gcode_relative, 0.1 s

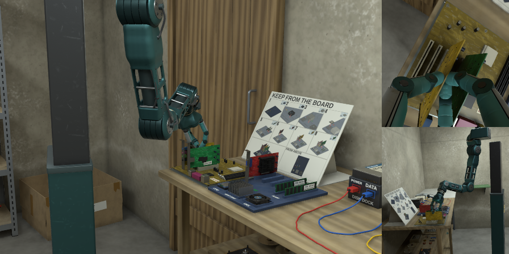R 357 384 84, 41 11 -91, 27 -96 0, 1, tips 0 -11 152, 7 4 152, -6 4 152. Base. Camera -142 -1293 522, 26 94 -21, 96 -27 0

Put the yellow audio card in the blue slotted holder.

G91 G1 X0.0 Y0.0 Z0.0 A0.0 B0.0 C0.0 S27.0
M100 (thumb) 0.0 6.3 -4.9
M100 (index) -7.1 -3.8 -8.1
M100 (middle) 6.7 -3.9 -8.0
